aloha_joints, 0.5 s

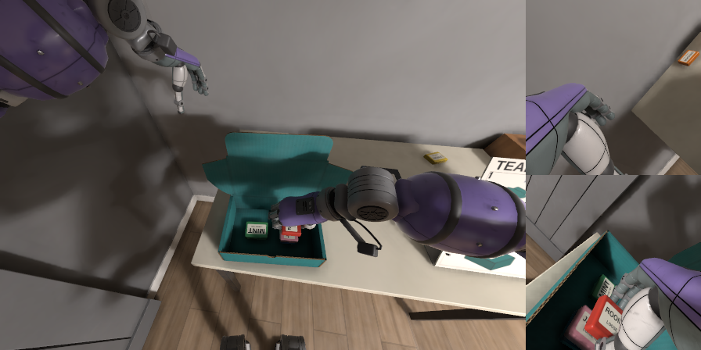R joints 78 58 -75 134 60 -51 -17, 361 -73 88, 22 -1 -98, 6 100 0, 45, tips 15 16 124, 21 76 125, 4 76 125, -12 75 121. L joints 114 45 -71 92 68 -74 22, 621 185 295, 6 10 -99, -93 37 -2, 86, tips 14 4 125, 21 -98 126, 4 -97 125, -12 -98 121. Torso joints 423. Base. Head 0 50. Camera 166 0 520, 64 0 -77, 0 -100 0
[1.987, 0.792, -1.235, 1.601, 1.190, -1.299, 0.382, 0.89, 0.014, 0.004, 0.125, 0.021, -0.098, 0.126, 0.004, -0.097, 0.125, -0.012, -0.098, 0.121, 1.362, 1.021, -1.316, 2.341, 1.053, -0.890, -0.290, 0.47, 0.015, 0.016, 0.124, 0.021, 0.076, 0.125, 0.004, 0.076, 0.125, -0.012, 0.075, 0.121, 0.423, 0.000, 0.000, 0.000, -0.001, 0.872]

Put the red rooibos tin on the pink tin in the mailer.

[1.989, 0.792, -1.234, 1.601, 1.191, -1.301, 0.382, 0.89, 0.015, 0.004, 0.125, 0.022, -0.097, 0.126, 0.004, -0.097, 0.125, -0.012, -0.098, 0.121, 1.324, 1.008, -1.376, 2.286, 0.982, -0.819, -0.306, 0.51, 0.015, 0.014, 0.124, 0.021, 0.078, 0.125, 0.004, 0.079, 0.125, -0.012, 0.078, 0.122, 0.422, 0.000, 0.000, 0.000, 0.000, 0.872]
